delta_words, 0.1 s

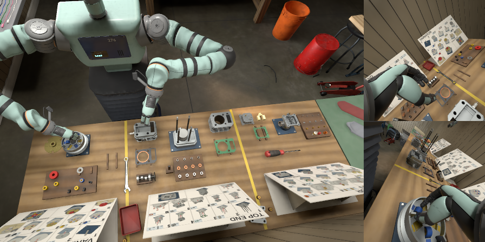R -482 891 346, 6 99 13, 93 -1 -37, 9, tips 13 24 104, 13 54 106, 6 37 56. L -119 686 355, -26 97 1, 3 0 100, 30, tips 13 -18 105, 18 -61 105, 4 -60 105. Base. Camera 965, 4 89 44, 100 -5 0

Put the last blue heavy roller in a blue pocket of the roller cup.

R left 1 up 8 open 1t500500500i500501500m500500503 L right 0 tipaway 0 open 1t500500500i500500500m500499500 B500500500
